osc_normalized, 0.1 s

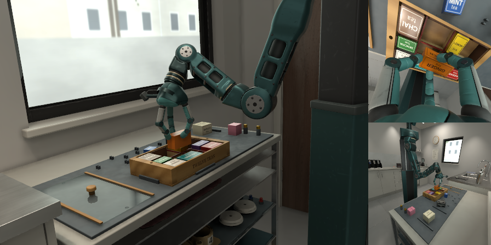R 327 273 122, 1 -1 -100, 31 -95 1, 35, tips 0 -25 152, 23 13 152, -23 13 152. Base. Camera -572 655 381, 88 -41 -22, -43 -90 -6

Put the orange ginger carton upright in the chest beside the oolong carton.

[-0.012, 0.010, -0.021, 0.007, -0.012, 0.016, 0.72, 0.000, 0.000, 0.000, 0.000, 0.000, 0.000, 0.000, 0.000, 0.000, 0.000, 0.000, 0.000]
